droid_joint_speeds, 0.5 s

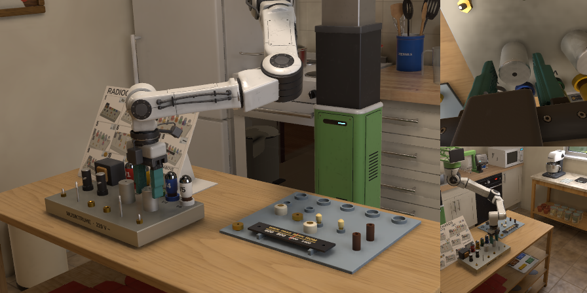R joints -47 64 93 88 -64 -86 -42, 804 -27 95, 1 0 -100, -2 -100 0, 48. Torso joints 519. Base. Camera 1754 1078 608, -71 -65 -27, -66 75 -5

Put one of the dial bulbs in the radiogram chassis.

[-0.29, 0.13, -0.03, 0.34, -0.12, -0.16, -0.06, 0.69, 0.000, 0.000, 0.000, 0.000]
